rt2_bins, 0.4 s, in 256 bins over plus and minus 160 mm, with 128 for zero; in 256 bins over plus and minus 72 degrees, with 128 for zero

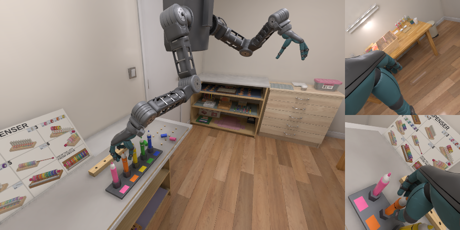R 76 -666 127, 2 0 -100, -81 -58 -1, 31, tips 15 23 124, 24 70 126, 6 70 125, -10 40 66. L 543 168 477, 0 0 -100, -100 0 0, 96, tips 15 12 123, 21 -106 124, 4 -106 125, -13 -107 122. Base. Camera 548 -961 570, -53 73 -43, 81 58 -1

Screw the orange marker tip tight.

0 129 127 128 127 129 208 171 128 128 128 128 128 128 128 128 128 128 128 128 128 128 128 128 128 128 0 128 128 128 128 128 128 128 128 128 128 128 128 128 128 128
